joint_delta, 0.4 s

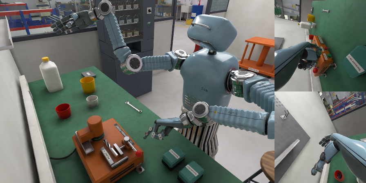R joints 94 25 47 85 -34 -90 55, 621 -485 560, 90 27 -35, 24 -96 -12, 108, tips 16 23 126, 25 155 127, 7 155 127, -11 156 122, -28 156 103. L joints 87 78 -90 141 35 -39 15, 457 67 130, 58 27 -77, -24 96 16, 0, tips 34 -119 86, 32 -166 127, 6 -63 69, -9 -58 63, -21 -58 56. Torso joints 383. Camera 802 415 702, -49 -69 -53, -81 58 -2

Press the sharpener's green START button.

L559506509502584492476500t500500500i500500500m500500500r500500500l501500500
